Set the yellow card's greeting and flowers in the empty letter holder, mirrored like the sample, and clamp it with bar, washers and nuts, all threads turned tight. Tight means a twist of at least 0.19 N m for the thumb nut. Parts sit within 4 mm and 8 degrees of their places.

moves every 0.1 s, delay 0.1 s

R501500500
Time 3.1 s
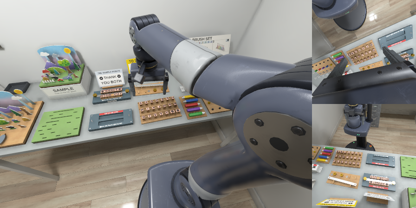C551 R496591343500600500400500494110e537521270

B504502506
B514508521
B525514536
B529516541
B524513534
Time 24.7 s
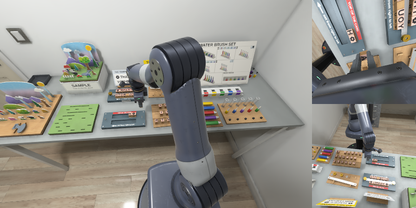C551 R478646372501600500492500600019e512537312

R457507483
R461512485
R476517490500501501500
R492519495
R501518499
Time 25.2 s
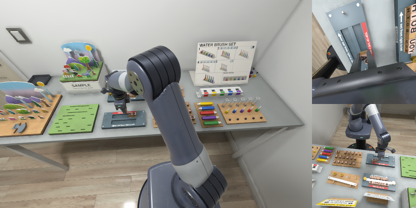C551 R457652364500600500494500600019e501542312

R502514500
R502507500
hold
hold
hold
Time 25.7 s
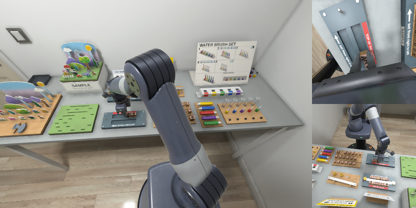C551 R456658364500600500495500600019e499544314

hold
R502501500
R504502500500499500500
R505503501
R503503500
R502504499
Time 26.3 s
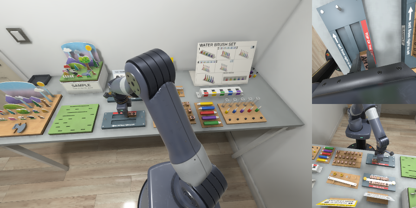C551 R458659364500600500494500600019e499545314

R501504499
R502504500
R502504500
R502503499
R502501499
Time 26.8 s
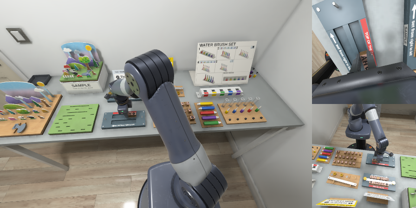C551 R458662364500600500494500600019e499546315

hold
hold
R501500500500500500510
hold
hold
hold
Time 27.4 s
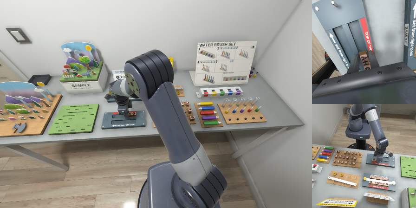C551 R458662364500600500494500600029e498546315

hold
R502491499
R503479499
R516474500
R534477502
R547483504
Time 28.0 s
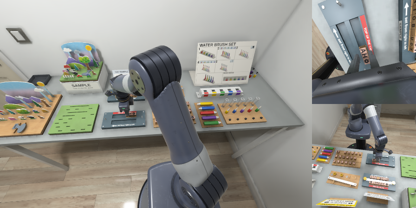C551 R463654364500600500494500600029e502542313

R551488504
R553492504500499500500
R555494504
R553496504
R554496504
